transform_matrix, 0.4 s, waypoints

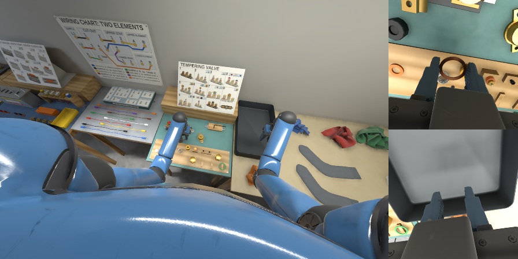R 530 -361 142, 0 0 -100, 0 -100 0, 36. L 472 161 83, 0 -1 -100, 0 -100 1, 41. Base. Head 11 60. Camera 95 12 882, 49 9 -87, 19 -98 0
right matrix: 1.000 -0.001 -0.003 0.530 -0.001 -1.000 0.001 -0.361 -0.003 -0.001 -1.000 0.142; gripper: 0.036
left matrix: 1.000 0.001 -0.001 0.472 0.001 -1.000 -0.007 0.161 -0.001 0.007 -1.000 0.083; gripper: 0.041
base: 0.000 0.000 0.000
head: 0.188 1.050

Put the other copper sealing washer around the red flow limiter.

right matrix: 1.000 -0.001 -0.003 0.530 -0.001 -1.000 0.001 -0.361 -0.003 -0.001 -1.000 0.141
left matrix: 1.000 0.001 0.001 0.545 0.001 -1.000 0.001 0.253 0.001 -0.001 -1.000 0.098; gripper: 0.039
head: 0.187 1.050
